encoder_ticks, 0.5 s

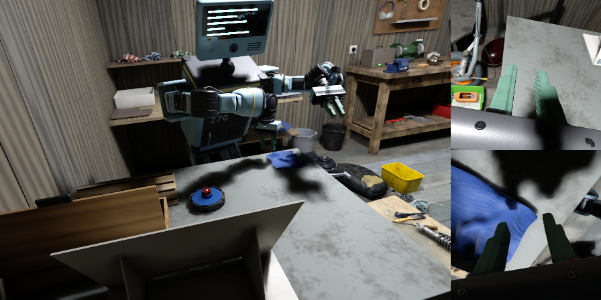R joints 130 1 -99 109 -86 79 168, 355 70 58, 4 1 -100, -87 -49 -4, 40. L joints 119 48 -72 114 -129 63 52, 633 163 264, 83 -29 -47, -33 -94 1, 22. Torso joints 359. Base. Camera 1261 -553 558, -83 38 -42, 44 89 -7
3528,2064,926,3289,1068,2950,3957,40,3405,2598,1230,3345,575,2770,2645,22,359,0,0,2048

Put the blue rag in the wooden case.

3631,2005,771,3288,1116,2750,4009,40,3406,2599,1230,3345,576,2770,2645,22,359,0,0,2048
